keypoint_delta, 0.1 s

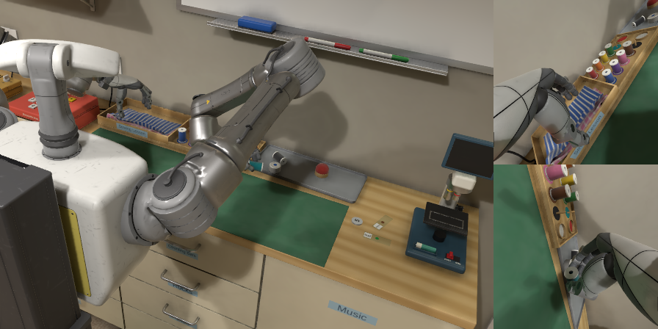R 66 772 1141, 67 74 -3, 10 -5 99, 22, tips 16 32 134, 25 70 136, 7 70 135, -11 64 131. L -326 732 1368, 11 99 9, -78 14 -61, 77, tips 11 -4 134, 25 -97 135, 6 -98 135, -12 -98 131. Base. Camera 851, 4 56 83, 100 -7 0

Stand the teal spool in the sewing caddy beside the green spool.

R508481516479518518478518488t500509498i499494498m500496499r500500500 L501500500503500504496502498t500499499i500500500m500500500r500500500 B500500500
